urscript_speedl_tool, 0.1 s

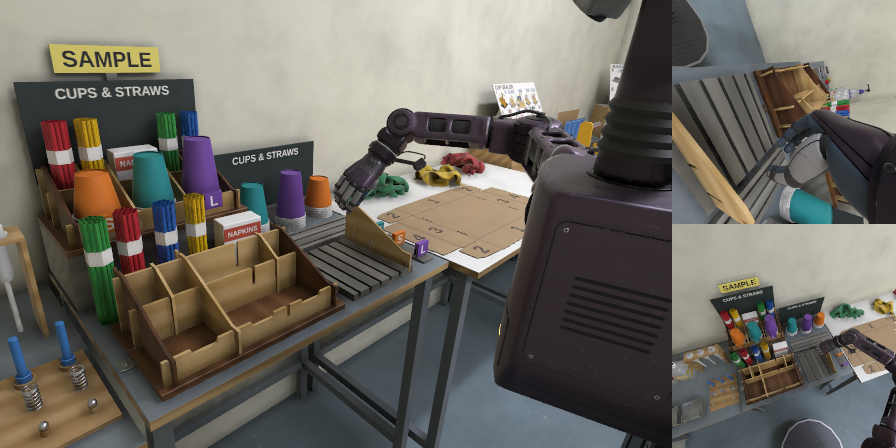R 54 333 896, -30 90 31, -56 10 -82, 26, tips 13 20 105, 18 58 105, 3 59 105, -11 59 102, -23 61 91. Base. Camera 452, 2 39 92, 100 -5 0

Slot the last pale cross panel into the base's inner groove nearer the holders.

speedl(in_tool([0.050, -0.138, 0.023, 0.00, 0.00, 0.00]), a=5)
rq_move(171)
set_thumb([0.000, 0.000, 0.000])
set_index([0.000, 0.000, 0.000])
set_middle([0.000, 0.000, 0.000])
set_ring([0.000, 0.000, 0.000])
set_little([0.000, 0.000, 0.000])
set_base([0.000, 0.000, 0.00])
